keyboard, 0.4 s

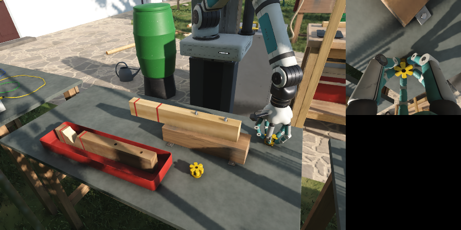R 343 550 630, 0 100 0, 58 0 81, 42, tips 0 -25 147, 26 -9 147, 18 25 147, -18 25 147, -26 -9 146. Base. Camera 584, -3 56 83, 100 6 0

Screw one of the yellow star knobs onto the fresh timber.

> r32 s1 q1 x17 thumb 0 5 -3 index -6 2 -3 middle -4 -5 -3 ring 4 -5 -3 little 5 2 -3
